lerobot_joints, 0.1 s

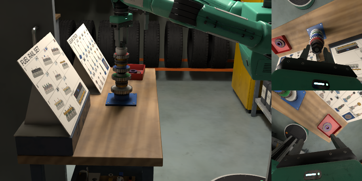R joints 111 31 -96 82 -72 98 2, 650 -169 1181, 0 0 -100, 75 -66 -1, 99. L joints 110 18 -101 67 109 -93 21, 701 96 1158, 0 0 -100, 45 89 0, 48. Torso joints 649. Camera 492 1648 1540, 9 -93 -36, -100 -10 1
{"right_j1.pos": 111.5, "right_j2.pos": 31.3, "right_j3.pos": -96.0, "right_j4.pos": 81.9, "right_j5.pos": -72.5, "right_j6.pos": 97.6, "right_j7.pos": 2.0, "right_grip.pos": 90, "left_j1.pos": 110.4, "left_j2.pos": 18.2, "left_j3.pos": -101.0, "left_j4.pos": 67.3, "left_j5.pos": 109.3, "left_j6.pos": -93.4, "left_j7.pos": 20.9, "left_grip.pos": 44, "t1.pos": 649.2}

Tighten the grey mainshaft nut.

{"right_j1.pos": 111.5, "right_j2.pos": 31.3, "right_j3.pos": -96.0, "right_j4.pos": 81.9, "right_j5.pos": -72.5, "right_j6.pos": 97.5, "right_j7.pos": 2.0, "right_grip.pos": 90, "left_j1.pos": 111.9, "left_j2.pos": 17.8, "left_j3.pos": -103.9, "left_j4.pos": 67.0, "left_j5.pos": 111.7, "left_j6.pos": -92.0, "left_j7.pos": 49.7, "left_grip.pos": 44, "t1.pos": 649.5}
